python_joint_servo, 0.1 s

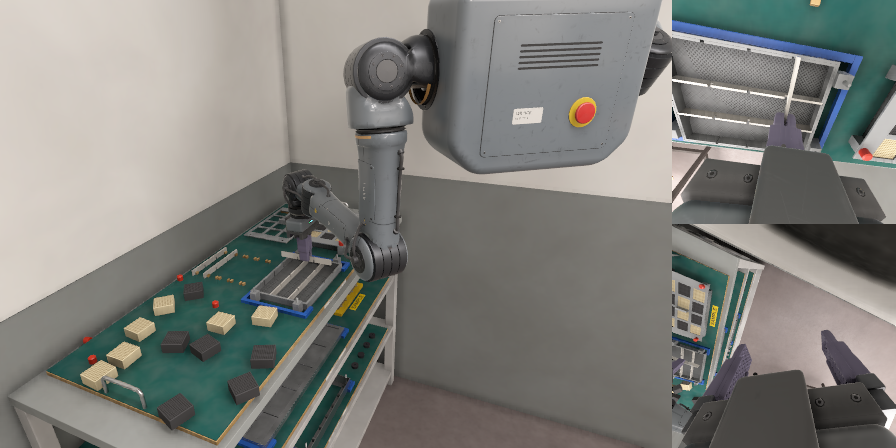R joints 121 22 -123 84 -73 30 149, 560 -173 399, 0 0 -100, 0 -100 0, 94. L joints -8 -2 17 109 9 -102 28, 361 360 69, -1 -2 -100, 81 -58 1, 2. Torso joints 535. Base. Camera -725 455 656, 90 -15 -41, -18 -98 -3
right.servo_j([2.113, 0.382, -2.142, 1.471, -1.274, 0.531, 2.595])
right.gripper.move(0.094)
left.servo_j([-0.136, -0.029, 0.304, 1.905, 0.157, -1.787, 0.493])
left.gripper.move(0.002)
torso.move(0.535)
base.move(0.000, 0.000, 0.000)

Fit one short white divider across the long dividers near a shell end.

left.servo_j([-0.132, -0.036, 0.304, 1.873, 0.163, -1.773, 0.502])
left.gripper.move(0.000)
base.move(0.000, 0.000, 0.001)
